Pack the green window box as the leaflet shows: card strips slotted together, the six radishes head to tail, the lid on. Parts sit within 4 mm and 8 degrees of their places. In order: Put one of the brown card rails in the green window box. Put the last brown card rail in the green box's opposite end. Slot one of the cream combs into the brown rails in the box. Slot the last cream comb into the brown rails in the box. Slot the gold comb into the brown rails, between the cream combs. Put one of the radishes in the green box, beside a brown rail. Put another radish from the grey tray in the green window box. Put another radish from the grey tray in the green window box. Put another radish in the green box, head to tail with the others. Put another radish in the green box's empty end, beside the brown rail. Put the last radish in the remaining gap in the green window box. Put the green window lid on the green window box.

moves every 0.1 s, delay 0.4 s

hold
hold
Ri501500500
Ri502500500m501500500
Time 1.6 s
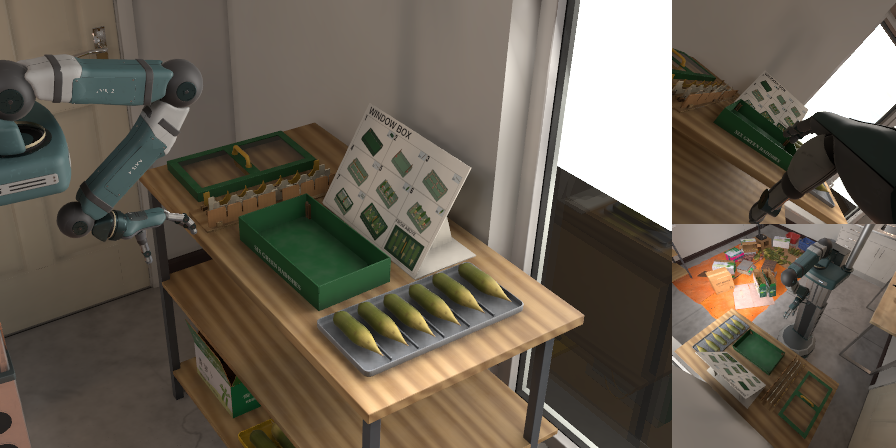C532 R410790695540588524580454538096t515488623i524605624m506606625e423693697

Rm502500500
Rm502500500
hold
Ri501500500
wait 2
R500501500
R500504500e500504500
R500508500e500508500
R500511500e500512500
R500515500e500515500
R500519500e500519500
R500522500e500522500
R500525500e500525500
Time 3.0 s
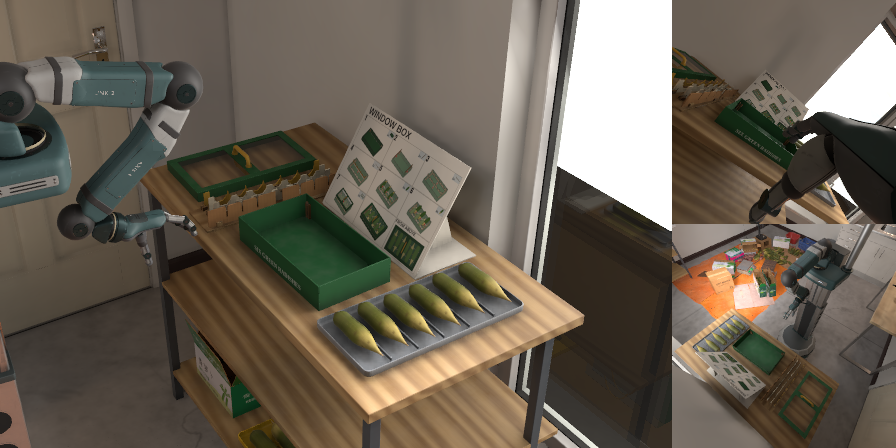C532 R410791695540588524580454538096t515488623i524605624m506606625e423695697

R500527500e500526500
R500526500e500525500
R500524500e500524500
R500523500e500523500
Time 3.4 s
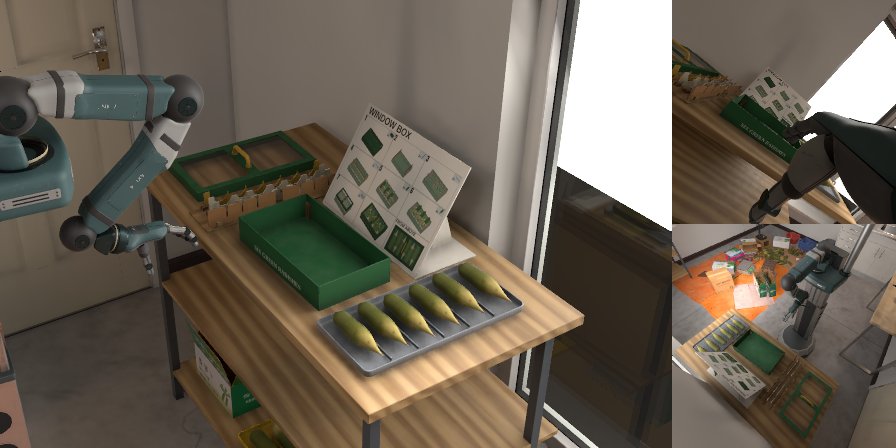C532 R410799695540588524580454538096t515488623i524605624m506606625e423703697

R500523500e500523500
R500523500e500522500
R500519500e500519500
R500518500e500518500
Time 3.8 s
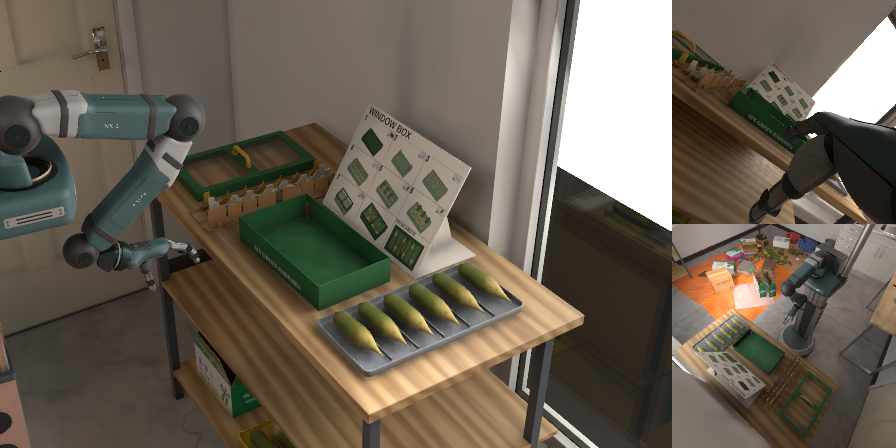C532 R410810695540588524580454538096t515488623i524605624m506606625e423714697

R500518500e500519500
R500521500e500521500
R500519500e500520500
R500520500e500521500
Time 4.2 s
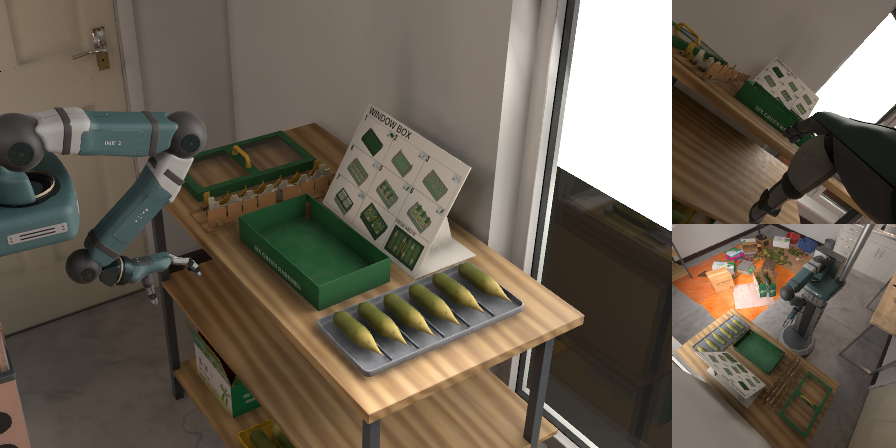C532 R410820695540588524580454538096t515488623i524605624m506606625e423723697

R500522500e500522500
R500522500e500522500
R500522500e500522500
R500523500e500523500
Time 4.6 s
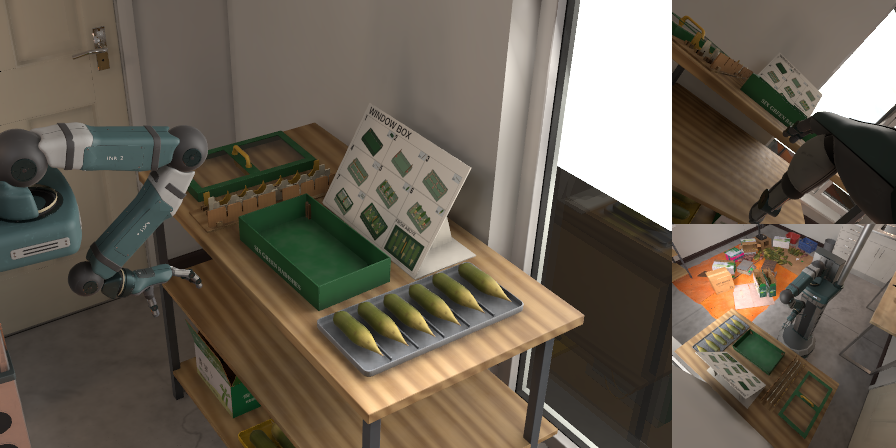C532 R410827695540588524580454538096t515488623i524605624m506606625e423732697

R500523500e500523500
R500523500e500523500
R500522500e500522500
R500521500e500521500
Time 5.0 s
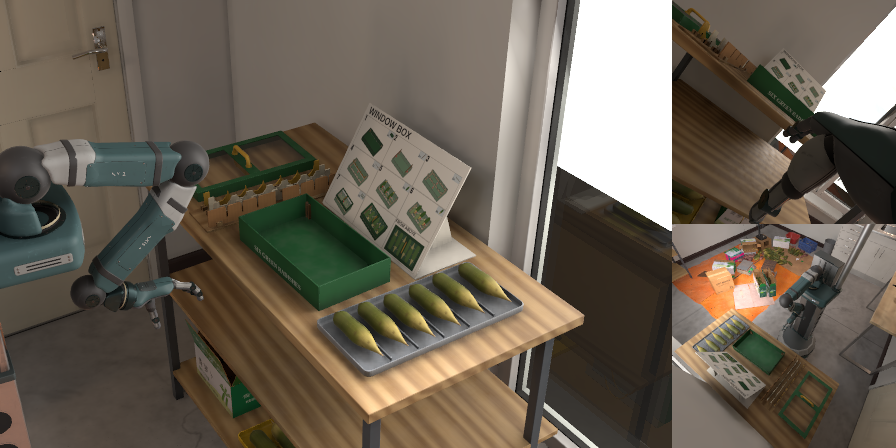C532 R410837695540588524580454538096t515488623i524605624m506606625e423741697

R500521500e500521500
R500520500e500521500
R500522500e500522500
R500522500e500522500
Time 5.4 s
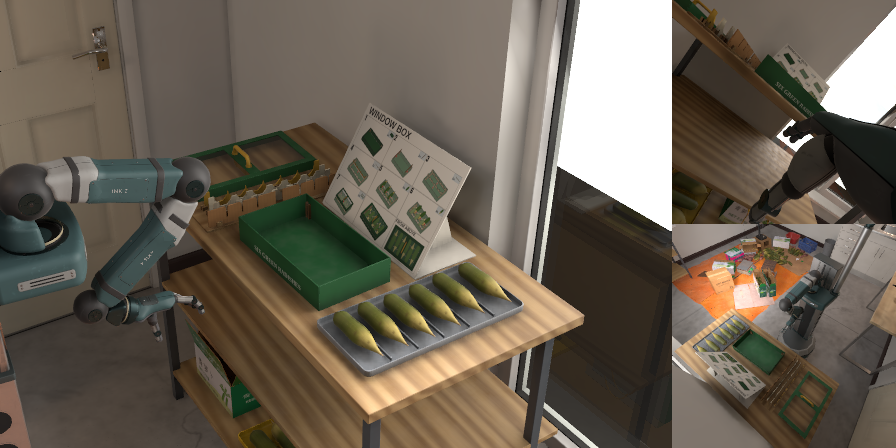C532 R410847695540588524580454538096t515488623i524605624m506606625e423751697

R500522500e500522500
R500521500e500522500
R500521500e500522500
R500520500e501520500
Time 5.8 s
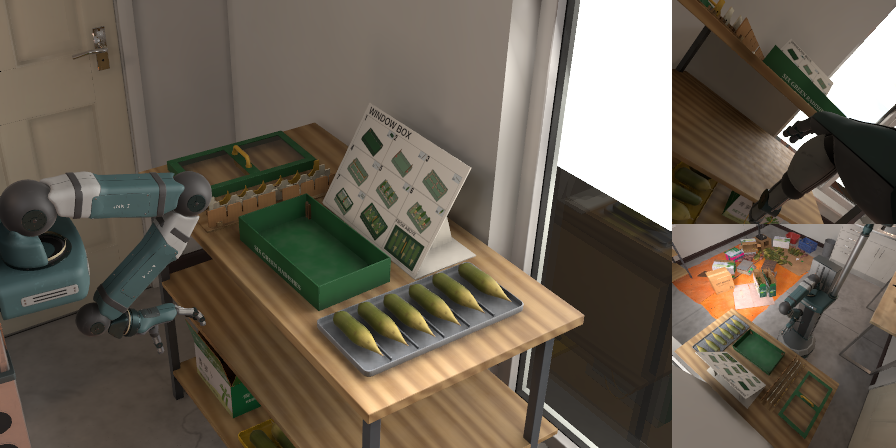C532 R410855695540588524580454538096t515488623i524605624m506606625e423760697

R500517500e501517500
R500512500e501512500
R500508500
R500505499
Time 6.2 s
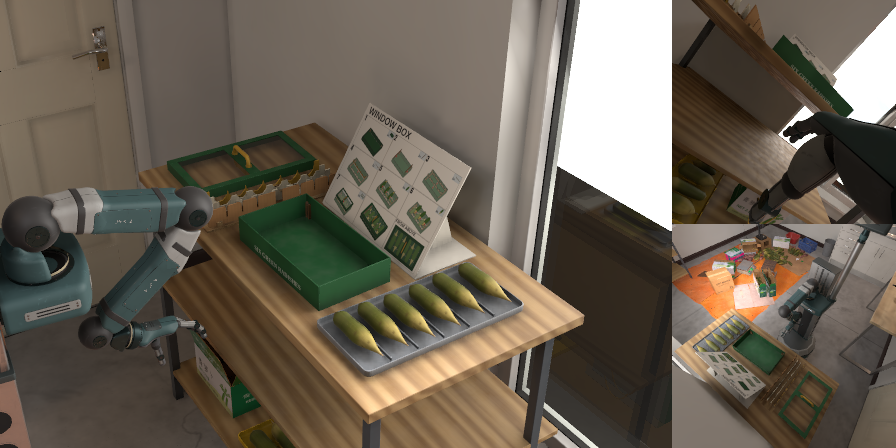C532 R410866695540588524580453538096t515488623i524605624m506606625e423769697

hold
hold
R500500503501499501500t500501500i500499500m500499500
R499499516503497504500t500511501i500485501m500488500
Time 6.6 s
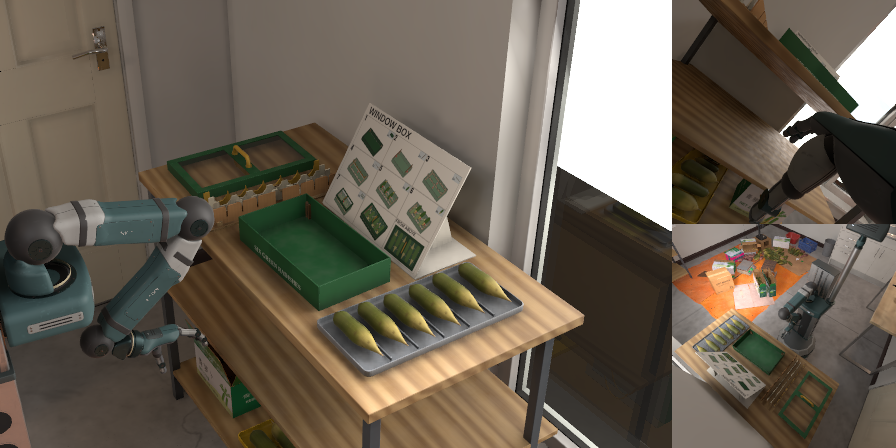C532 R410871695540588524580454538096t515488623i524605624m506606625e423775698

R498498532507494509500t500512501i500485501
R495497547509493513500t500514501i500487500m500488500
R492494556510492515500t500513500i500489500m500488500
R488492560509492516500t500512500i500488500m500488500
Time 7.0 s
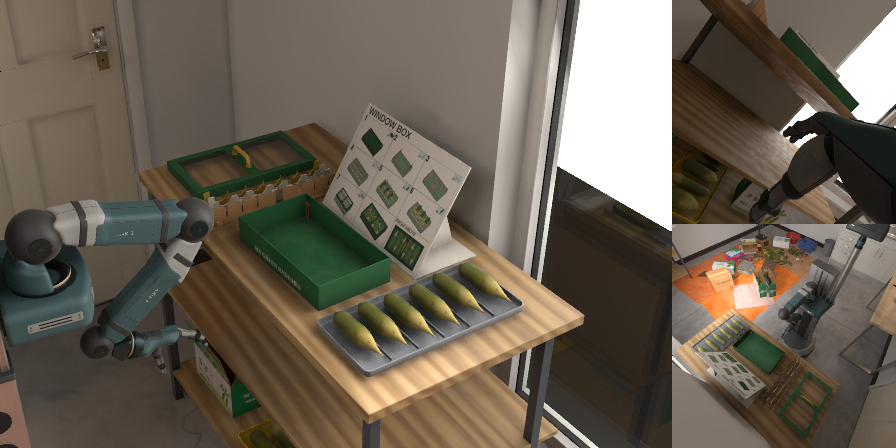C532 R410871695540589525580454538096t515488623i524605624m506606625e423775698

R485490560508492515500t500512500i500488500m500488500
R482488559508493514500t500511500i500488500m500488500
R479487558507494514500t500510500i500488500m500488500
R477485557506494513500t500509500i500488500m500488500
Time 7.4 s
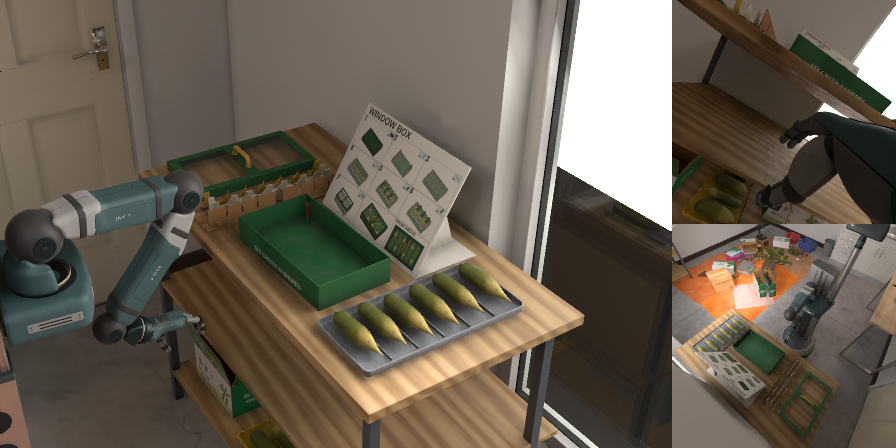C532 R407870714522590538583463541070t515504625i524587625m506591625e415763712

R476483555506494511500t500510500i500494500m500488500
R475481554506495510500t500510500i500494500m500495500
R474480553506495510500t500506500m500494500
R473478552506495510500t500504500
